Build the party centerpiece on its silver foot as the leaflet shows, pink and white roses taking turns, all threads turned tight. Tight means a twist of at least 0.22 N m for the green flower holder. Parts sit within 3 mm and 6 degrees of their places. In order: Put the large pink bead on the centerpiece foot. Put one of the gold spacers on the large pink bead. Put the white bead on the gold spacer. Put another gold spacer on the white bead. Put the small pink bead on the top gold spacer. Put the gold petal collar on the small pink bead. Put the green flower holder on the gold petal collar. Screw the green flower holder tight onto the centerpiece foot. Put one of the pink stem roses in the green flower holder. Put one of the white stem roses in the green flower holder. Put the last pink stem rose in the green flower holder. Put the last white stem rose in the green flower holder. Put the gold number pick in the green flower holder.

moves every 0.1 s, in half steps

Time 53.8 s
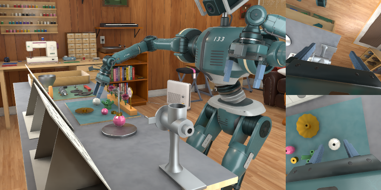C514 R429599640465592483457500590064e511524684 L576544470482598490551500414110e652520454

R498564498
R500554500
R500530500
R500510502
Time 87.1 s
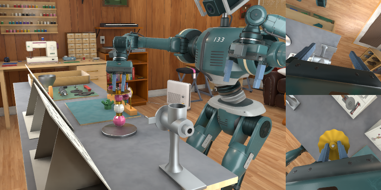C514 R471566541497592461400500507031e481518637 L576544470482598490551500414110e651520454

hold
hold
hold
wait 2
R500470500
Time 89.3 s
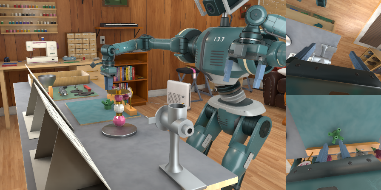C514 R450585622500600499449501586035e502523676 L576544470482598490551500414110e651520454

R492554530504510497500
R496532511e496500499
Re496496499
hold
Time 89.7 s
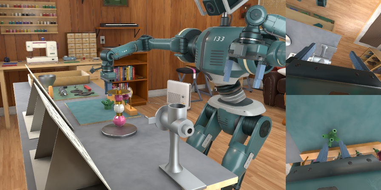C514 R449591625500600500451500587035e502523676 L576544470482598490551500414110e652520454

R502500500500500500500
hold
R500500500
R497510496500488500490
R494528489500464500500
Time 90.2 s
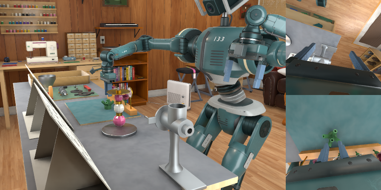C514 R449593624500600500445500584025e502523676 L576544470482598490551500414110e652520454

R494540489500460500500
R497540495500476500500
R498528498
R500514500
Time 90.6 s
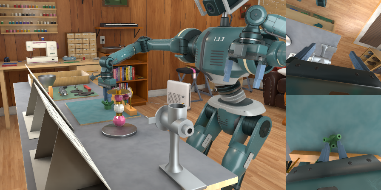C514 R448600623500600500433500574025e500525674 L576544470482598490551500414110e652520454

hold
hold
hold
R500500500498500500475
hold
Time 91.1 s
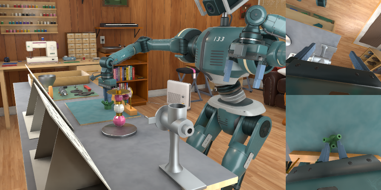C514 R448600623500600500433500574025e500525674 L576544470482598490551500414110e652520454

hold
hold
hold
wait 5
R500500498
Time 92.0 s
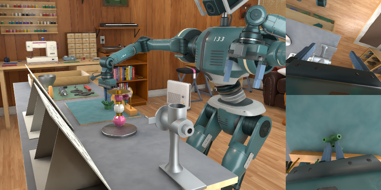C514 R448600623500600499433500574014e500525674 L576544470482598490551500414110e652520454

hold
hold
hold
R503472495500498500500
R505442485500492500500
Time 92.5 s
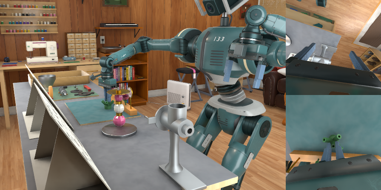C514 R449598622500600499433501574014e500525674 L576544470482598490551500414110e652520454

R512420457500484502500
R520416428502474500500e479478476 Le500500498
R525414405502464500500e464472456
R530418396500458500500
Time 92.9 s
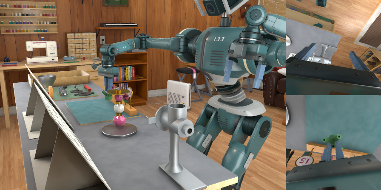C514 R452580609500600500420500560014e496520669 L576544470482598490551500414110e651520454

R531424392500454500500
R532428387500450498500
R532432385500448498500
R533432385500450500500
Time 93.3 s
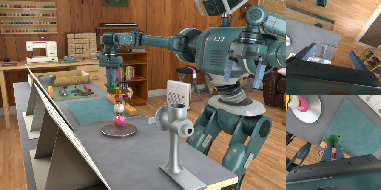C514 R459564585500600500404500527014e487515654 L576544470482598489551500414110e651520454

R535434383500452500500e469460400
R533440383500454500500e477462399
R532446385500460500500e485468397
R531452392498468500500e494468401
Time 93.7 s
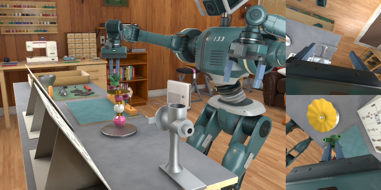C514 R466551559500600500400500493014e482507632 L576544470482598489551500414110e651520454

R524468417498478500500e499480425
R515486444498488502500e501490447
R507498472500494500500
R502498491500498500500
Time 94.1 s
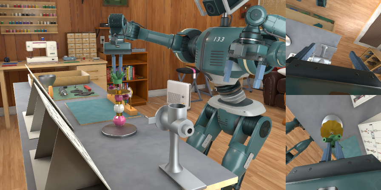C514 R470547546500600500402500482014e482504619 L576544470482598490551500414110e651520454

hold
hold
hold
hold
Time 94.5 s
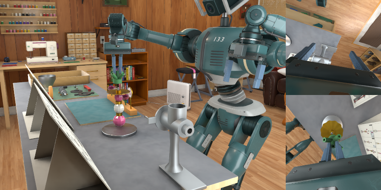C514 R470547546500600500402500482014e482504619 L576544470482598490551500414110e651520454

R504510489
R506516478
R506516478
R505508487
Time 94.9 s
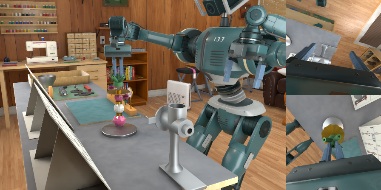C514 R471549542500600500402500482014e482505616 L576544470482598490551500414110e651520454

R503506493
R500508498
R498510500
R500510500
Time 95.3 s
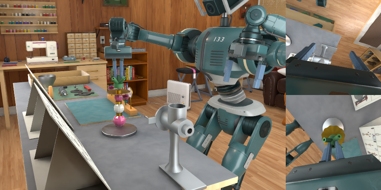C514 R472551542500600500402500482014e482505616 L576544470482598490551500414110e651520454

R500514500
R498516502
R500508502
R500506502
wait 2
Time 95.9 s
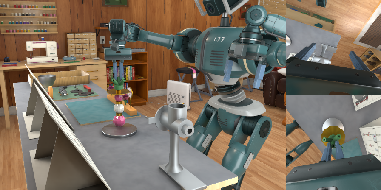C514 R471552542500600500402500482014e481506616 L576544470482598490551500414110e651520454

R500506502500538500500
R500506502500578500500
R500506502500594500500
R500506502500588500500
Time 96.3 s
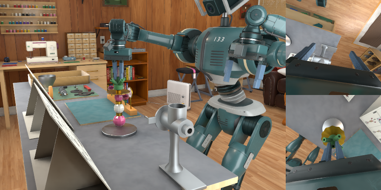C514 R472552542500600500404500526014e482506616 L576544470482598490551500414110e651520454

R500506502500556500500
hold
R498506502500504500500
hold
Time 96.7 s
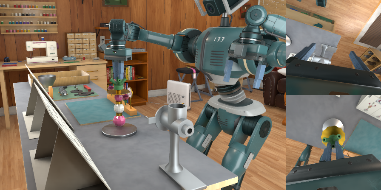C514 R472552542500600500413500549014e482505616 L576544470482598490551500414110e651520454

R500500500500500500500
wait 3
R500500500500500500540
R500500500500500500540
R500500500500500500540
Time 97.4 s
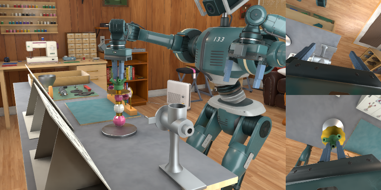C514 R472552542500600500413500549023e482505616 L576544470482598490551500414110e651520454

R500500500500500500540
R500500500500500500540
R500500500500500500534
hold
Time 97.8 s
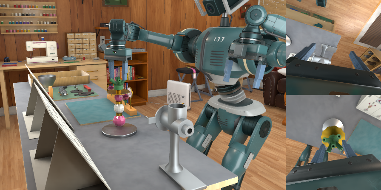C514 R472552542500600500413500549059e482505616 L576544470482598490551500414110e651520454

hold
hold
hold
hold
R505504497
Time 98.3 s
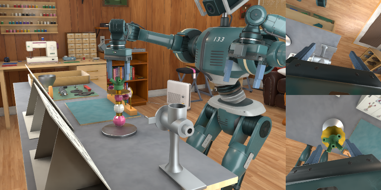C514 R472552542500600500413500549075e482505616 L576544470482598490551500414110e651520454

R511510494
R516510501500498500500
R517506513500496500500
R523500524500494498500
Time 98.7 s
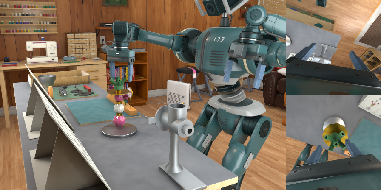C514 R475554543500600500412500548076e482506617 L576544470482598490551500414110e651520454

R536500527500490498500
R551500518500488500500
R560500502500488500500
R557500480500488500500
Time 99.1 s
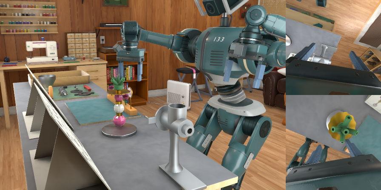C514 R486554545500600500408500540076e481506621 L576544470482598490551500414110e651520454

R547500462500488498500
R526500448502488498500
R504500442502486500500
R481500447500486500500
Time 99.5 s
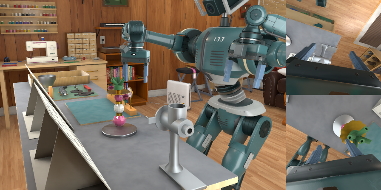C514 R490554534500600501405500530075e482505610 L576544470482598490551500414110e651520454

R462500457498488500500
R448500476498488500500
R440500494500486502500
R440500518500486502500
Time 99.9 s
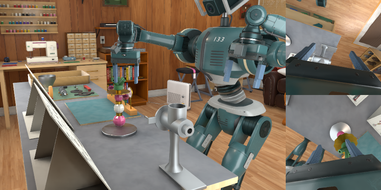C514 R479554530500600500402500521075e483506604 L576544470482598490551500414110e651520454

R446500538500488500500
R462502555500488500500
R483502565500488500500
R507500566500488500500
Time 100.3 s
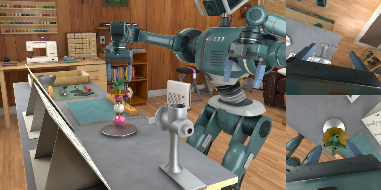C514 R473554542500600500401500512075e481508614 L576544470482598490551500414110e651520454

R527500562500488500500e499494564
R546500546500486500500
R559500529500486500500
R564500503500488500500
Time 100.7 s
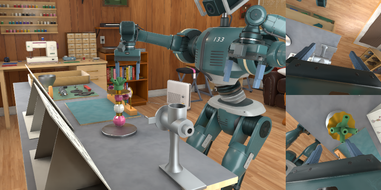C514 R483554551500600499400500502076e481507626 L576544470482598490551500414110e651520454

R560500484502488500500
R548500464502488498500
R530500449500488498500
R507500443500486500500
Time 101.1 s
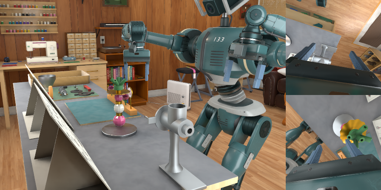C514 R491554542500600500400500493075e481506618 L576544470482598489551500414110e651520454

R486500444500486500500
R464500454500488500500
R447500470498488500500
R437500493498486500500
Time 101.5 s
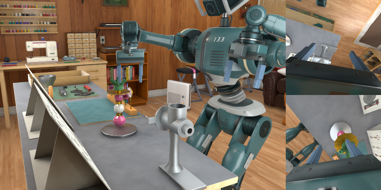C514 R483554534501600500401501483075e482507609 L576544470482598489551500414110e651520454

R437500511500486500500
R444500534500488502500
R458500552500488502500
R478500564500488500500
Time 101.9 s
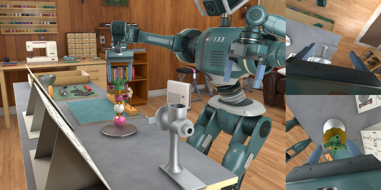C514 R473554542500600500404500473075e481508615 L576544470482598490551500414110e651520454

R498500568500488500500
R521500561500488500500
R541500549500486500500e503498553
R555500529500486500500e504490532
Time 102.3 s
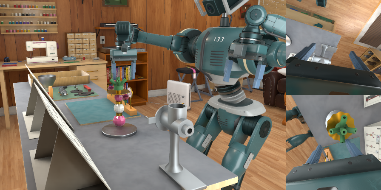C514 R478554554500600499407500464076e481509628 L576544470482598490551500414110e651520454

R561500510502488500500e502494510
R559500488502488500500e499498484
R548500468500488498500e499494464
R531500453500486498500
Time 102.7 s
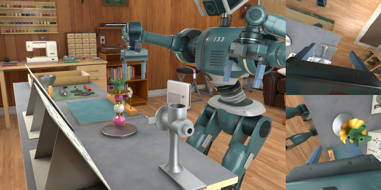C514 R489554550500600500410500456076e481508626 L576544470482598489551500414110e651520454

R513500444500486500500
R488500443500488500500
R465500450500488500500
R448500468500488500500
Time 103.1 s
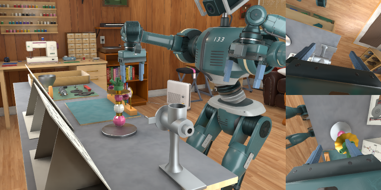C514 R485554539500600500415501447075e481507615 L576544470482598489551500414110e651520454

R438502484500486500500
R434502507498486500500
R439500529498488502500
R453500549500488502500
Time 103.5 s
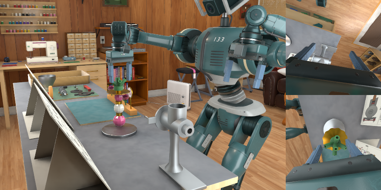C514 R472555542500600500421500439075e481509615 L576544470482598490551500414110e651520454

R471500559500488500500
R495500564500488500500
R515500562500488500500
R535500552500486500500
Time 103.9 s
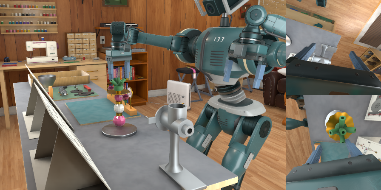C514 R472555555500600499427499432076e481510628 L576544470482598490551500414110e651520454

R550500537502488500500
R558500515502488500500
R558500492502488500500
R549500470500486498500e498488472
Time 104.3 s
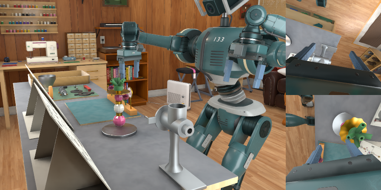C514 R484555557500600500434500425076e481510632 L576544470482598490551500414110e651520454

R535500454500486498500
R513500444500488500500
R492500440500488500500
R469500447500486500500
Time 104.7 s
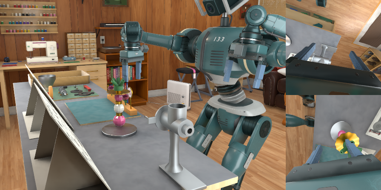C514 R485555545500600500441500419075e481509621 L576544470482598489551500414110e651520454

R451500461500486500500
R443500483498488500500
R447502501498490500500
R458500513500492500500
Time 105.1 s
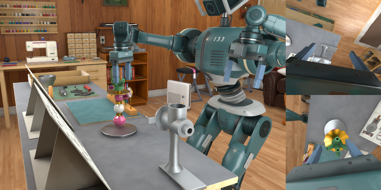C514 R474555542501600500449500414075e481510616 L576544470482598489551500414110e651520454

R471500518500494502500
R484500510500496502500
R495500495
R499500486
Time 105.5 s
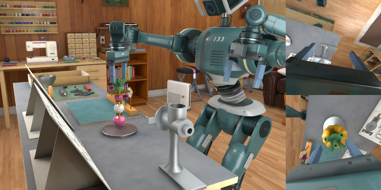C514 R472555543500600500451500413075e481510617 L576544470482598490551500414110e651520454

R499500484
R498500490
hold
hold
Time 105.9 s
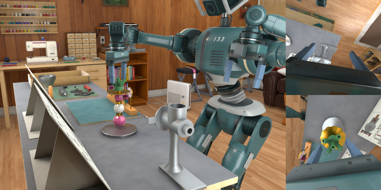C514 R471555541500600500451500413075e481510615 L576544470482598490551500414110e651520454

R500502500498494500476
R500502502498490500500
hold
R500500500500504500500
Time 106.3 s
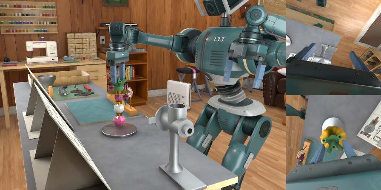C514 R471555542500600499454499411052e481510616 L576544470482598490551500414110e651520454

R500500498500536500500
R500500500500568500500
R500500500500584500500
R500500500500588500500
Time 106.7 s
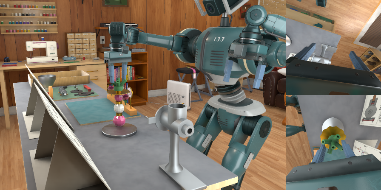C514 R471555541500600500417500444052e481510616 L576544470482598490551500414110e651520454

R500500500498588498500e502486500
R500500500498582498500
R500500500500552500500
R500500500500520500500
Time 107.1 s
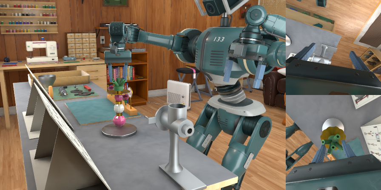C514 R471555541500600500401500488052e481508616 L576544470482598490551500414110e651520454

hold
hold
R500500500500526500500
R500500500500554500500
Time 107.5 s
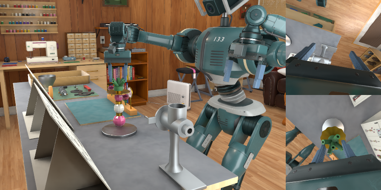C514 R471555541500600500400500501052e481508616 L576544470482598490551500414110e651520454

R500500500500564500500
R500500500500566500500
R500500500500566500500
R500500500498562500500
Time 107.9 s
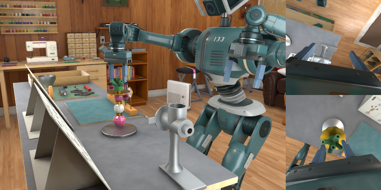C514 R471555542500600500412500547052e481507616 L576544470482598490551500414110e651520454

R500500500498540500500
hold
hold
hold
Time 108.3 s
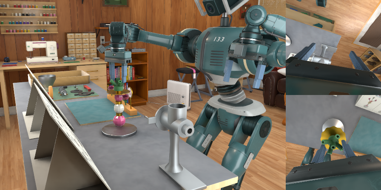C514 R471555541500600499418500557052e481507616 L576544470482598490551500414110e651520454

R500500500500490500500
R500498500500480500500
R500490500500486500500
R500482500
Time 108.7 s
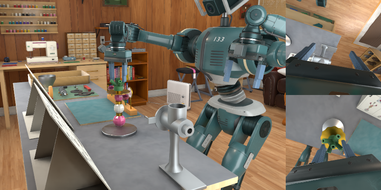C514 R471554542500600499413500549051e481507616 L576544470482598490551500414110e651520454

R500470500500498500500
R500466500
R500478500
hold
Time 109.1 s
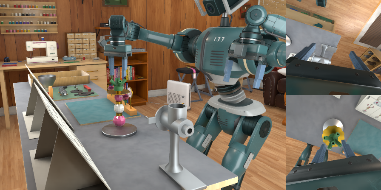C514 R471549542500600499412500548051e482504616 L576544470482598490551500414110e651520454

R500500500
hold
R501498504500502500520
R506490519502512498500
R514484540505524497500
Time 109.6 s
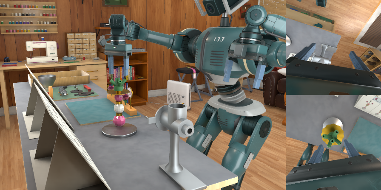C514 R472547544501600500416500554070e482504617 L576544470482598490551500414110e651520454

R521488573511546492500
R525500603514568487500
R525510619512588481500e509504602
R521516622512598477500
